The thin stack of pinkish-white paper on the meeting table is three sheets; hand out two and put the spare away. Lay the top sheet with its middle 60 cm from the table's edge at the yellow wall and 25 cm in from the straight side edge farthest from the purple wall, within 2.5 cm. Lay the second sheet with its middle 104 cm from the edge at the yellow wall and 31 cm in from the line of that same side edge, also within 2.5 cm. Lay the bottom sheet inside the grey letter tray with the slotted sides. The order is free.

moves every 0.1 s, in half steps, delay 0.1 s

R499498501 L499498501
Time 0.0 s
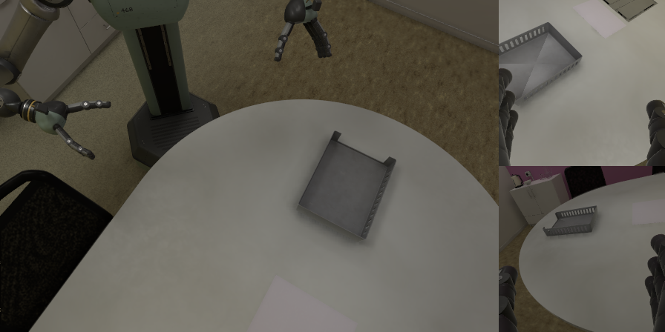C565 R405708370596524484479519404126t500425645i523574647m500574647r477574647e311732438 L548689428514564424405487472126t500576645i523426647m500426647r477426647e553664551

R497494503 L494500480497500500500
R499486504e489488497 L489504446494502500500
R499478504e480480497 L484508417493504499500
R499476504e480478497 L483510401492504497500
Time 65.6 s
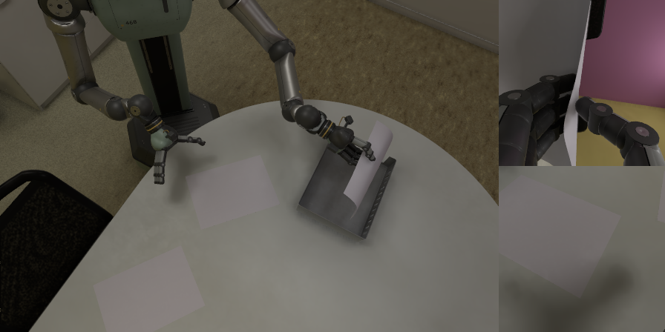C565 R459765371556561444436489424126t500398625i523602629m500602629r477603629e361770446 L607733366585514448512401493000t500503642i523488647m500488648r477489647e543742480

hold
hold
hold
hold
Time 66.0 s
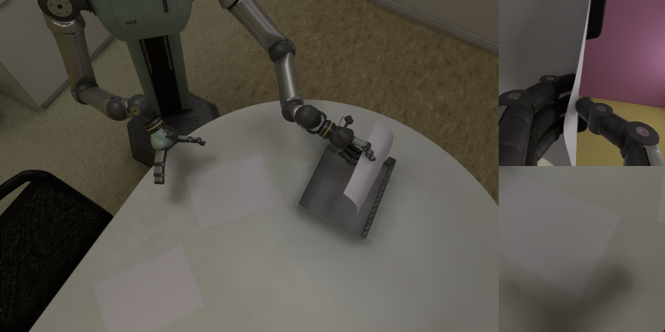C565 R459765371556561444436489424126t500398625i523602629m500602629r477603629e361770446 L607733366584514448512401493000t500503642i523488647m500488648r477489647e543742480

hold
hold
hold
L500526500
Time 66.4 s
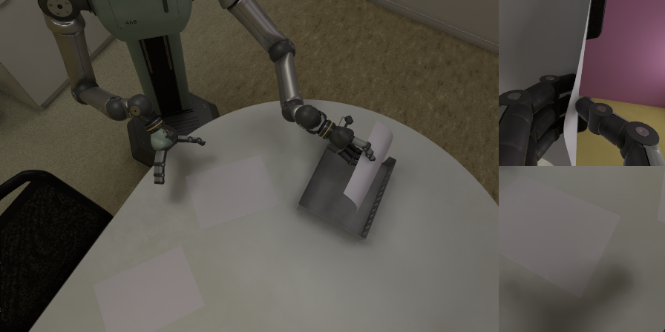C565 R459765371556561444436489424126t500398625i523602629m500602629r477603629e361770446 L607733366584514448512401493000t500503642i523488647m500488648r477489647e543742480

L504554499
L504568499
L503564497
L500562500501500501500
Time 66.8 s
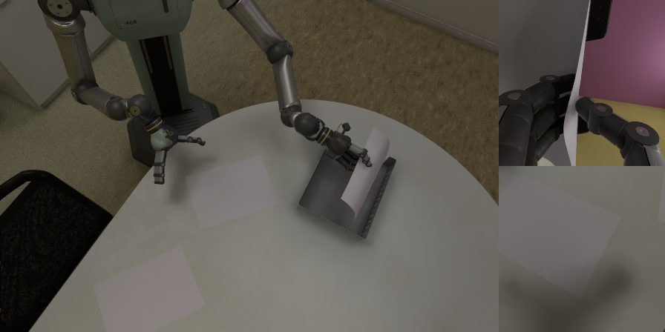C565 R459765371556561444436489424126t500398625i523602629m500602629r477603629e361770446 L608745366584514448512401493000t500503642i523488647m500488648r477489647e541744480

L499558501504500504500
L494554503507500510500
L489552506509500514500
L480548511510500518500
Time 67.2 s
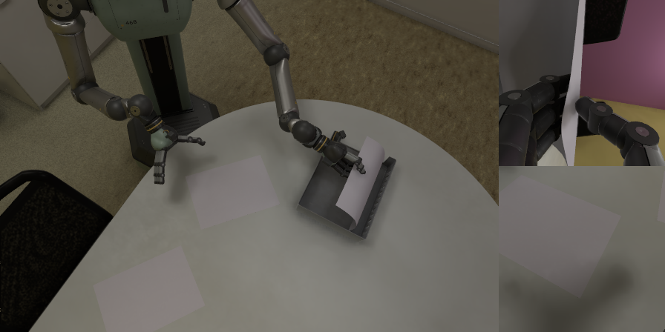C565 R459765371556561444436489424126t500398625i523602629m500602629r477603629e361770446 L608758366584521449517402489000t500503642i523488647m500488648r477489647e538747480

L475542514513500521500
L469536514516500524500e484516507
L469530517516500527500
L469526517516500527500
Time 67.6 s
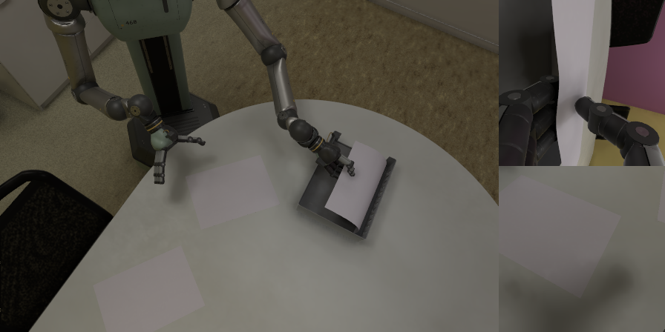C565 R459765371556561444436489424126t500398625i523602629m500602629r477603629e361770446 L602768369579539452533408479000t500503641i523488647m500488648r477489647e536749482

L472520514514500523500
L482512510
L493502504501500504500
hold
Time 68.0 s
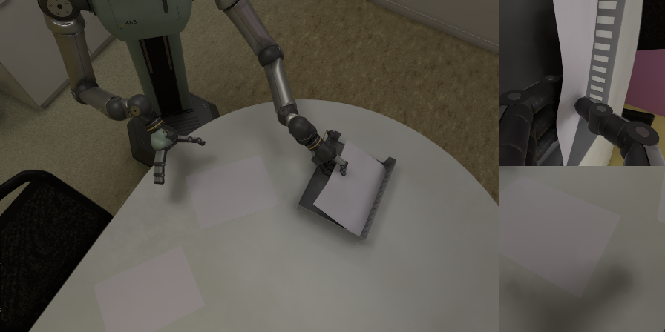C565 R459765371556561444436489424126t500398625i523602629m500602629r477603629e361770446 L598773372573553456545415472000t500503641i523488647m500488648r477489647e533752483

hold
hold
hold
hold
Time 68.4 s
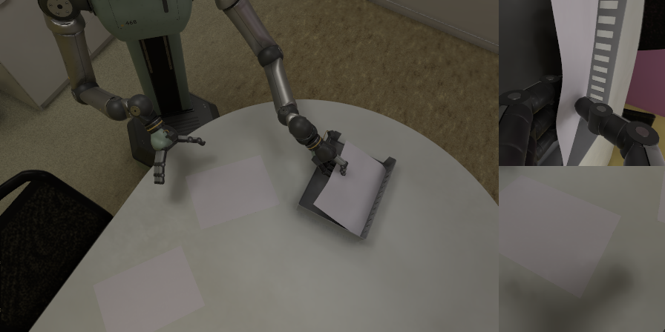C565 R459765371556561444436489424126t500398625i523602629m500602629r477603629e361770446 L598773371572553456545415473000t500503641i523488647m500488648r477489647e533752483

L500496500
hold
hold
hold
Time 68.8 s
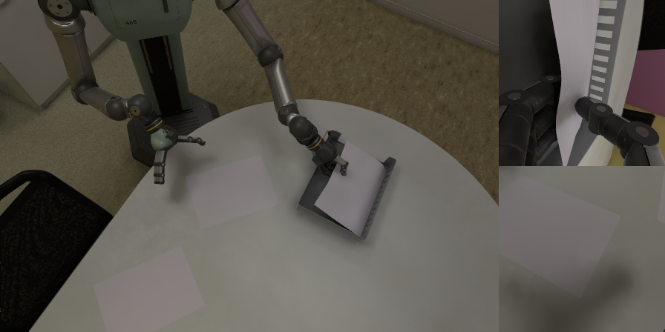C565 R459765371556561444436489424126t500398625i523602629m500602629r477603629e361770446 L598773371572553456545415473000t500503641i523488647m500488648r477489647e533752483

hold
hold
Lt500505503
Lt500514503
Lt500517505
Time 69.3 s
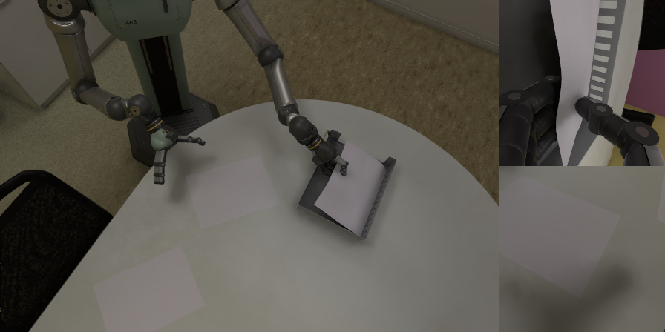C565 R459765371556561444436489424126t500398625i523602629m500602629r477603629e361770446 L598773371572553456545415473000t500503642i523488647m500488648r477489647e533752483

Lt500521505
Lt500521504
Lt500521503
Lt500521502
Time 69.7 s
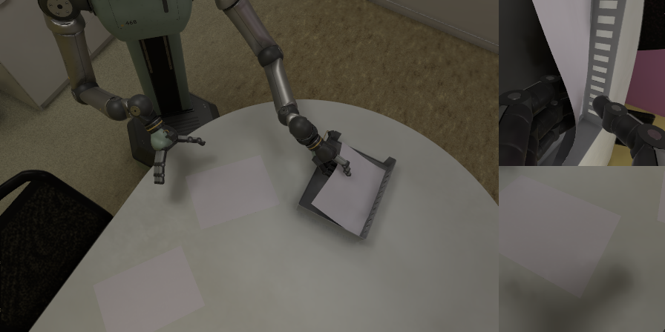C565 R459765371556561444436489424126t500398625i523602629m500602629r477603629e361770446 L598773371572553456545415473013t500523647i523488647m500492647r477489647e533752483

Lt500521500
Lt500518500
Lt500514500
Lt500510500
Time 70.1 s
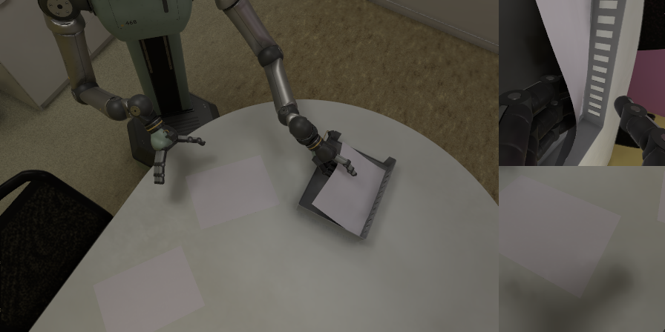C565 R459765371556561444436489424126t500398625i523602629m500602629r477603629e361770446 L598773371572553456545415473036t500545649i523488647m500492647r477489647e533752483

Lt500509500
Lt500508500
Lt500508499
L494496503t500508499
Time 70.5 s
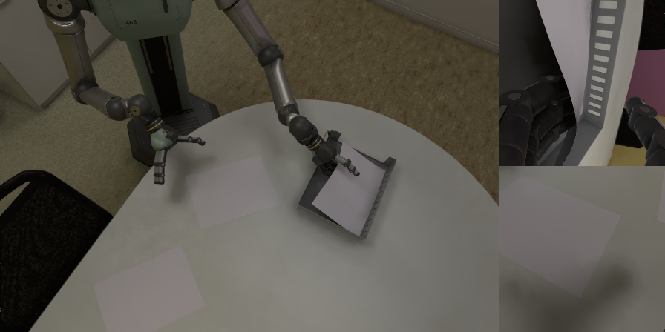C565 R459765371556561444436489424126t500398625i523602629m500602629r477603629e361770446 L598773371572553456545415473048t500558649i523488647m500492647r477489647e533752483

L482488510500500497500t500508499
L467478518499500496500
L459472521497500494500t500506499
L456472524496500493500t500507498
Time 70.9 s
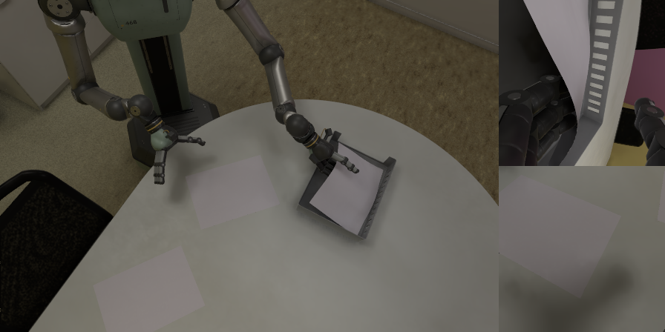C565 R459765371556561444436489424126t500398625i523602629m500602629r477603629e361770446 L594770373573552456544414473056t500565648i523488647m500492647r477489647e535752485

L451468527496500493500t500507498
L445464527496500493500t500507498
L438458528497500494500t500506498
L432450531497500497500t500506498e564426499
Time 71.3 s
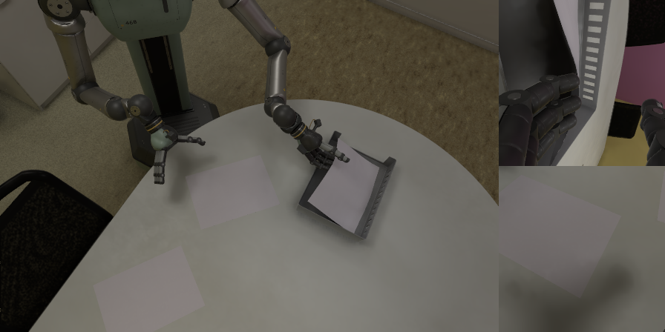C565 R459765371556561444436489424126t500398625i523602629m500602629r477603629e361770446 L582763379576546454539411476064t500573646i523488647m500492647r477489647e544744492

L434448533e571402486
L439452533501500501500t500503499e565390480
L442454530503500503500e554396489
L449456528
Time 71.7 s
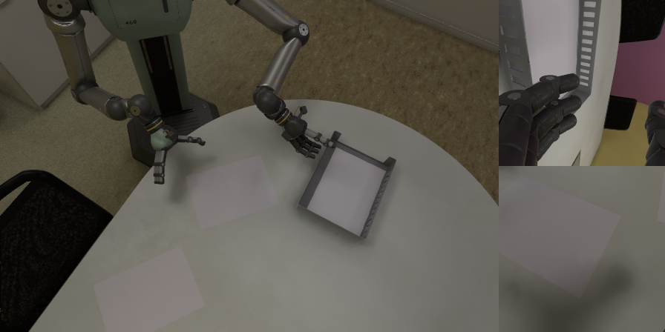C565 R459765371556561444436489424126t500398625i523602629m500602629r477603629e361770446 L570754385576545453539411476068t500578644i523488647m500492647r477489647e556727490

L456462524503500503500
L475476514
R497498500 L490492504
hold
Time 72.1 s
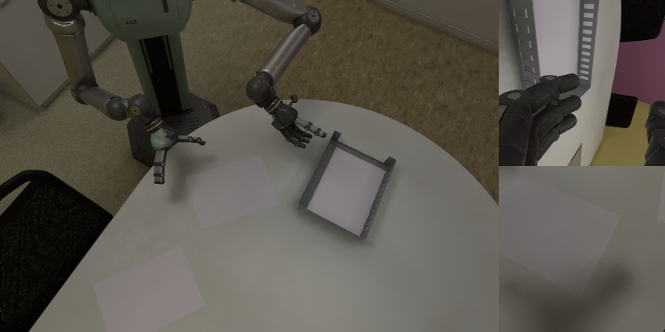C565 R459764371556561444436489424126t500398625i523602629m500602629r477603629e361770446 L562747391575547454540412475069t500579644i523488647m500492647r477489647e561714490

hold
hold
hold
hold
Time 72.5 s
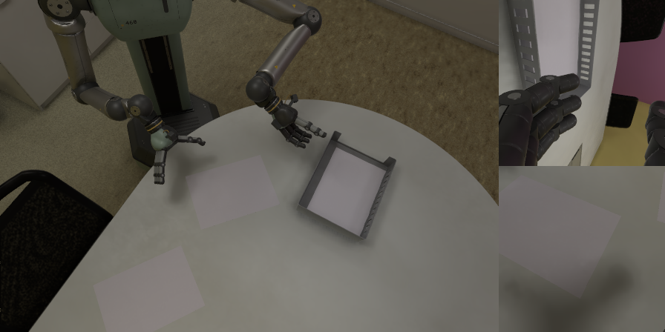C565 R459764371556561444436489424126t500398625i523602629m500602629r477603629e362770446 L562747390575548454540412475069t500579644i523488647m500492647r477489647e561715490

hold
hold
hold
hold
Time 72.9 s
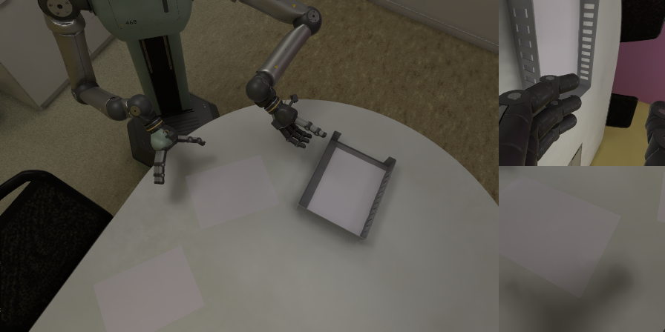C565 R459764371556561444436489424126t500398625i523602629m500602629r477603629e361770446 L562747390575548454540412475069t500579644i523488647m500492647r477489647e561715490

hold
hold
hold
hold
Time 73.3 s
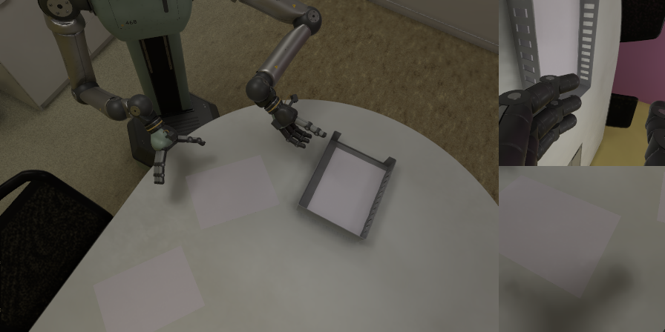C565 R459764371556561444436489424126t500398625i523602629m500602629r477603629e361770446 L562747390575548454540412475069t500579644i523488647m500492647r477489647e561715490

done
